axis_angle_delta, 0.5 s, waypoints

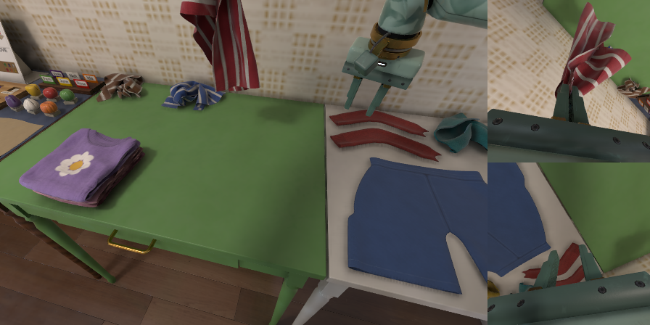R 660 -135 1003, 17 0 -99, 34 94 6, 34. L 724 180 1279, 65 -2 -76, -37 87 -33, 3. Base. Head 12 45. Camera 200 17 1254, 69 15 -71, 21 -98 0

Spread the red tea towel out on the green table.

left position: -7.8 -0.7 -1.1; rotation: -0.11 0.98 0.18 8.9; gripper: 0.2
base: 0.0 0.0 0.0
head: 0.0 -0.1
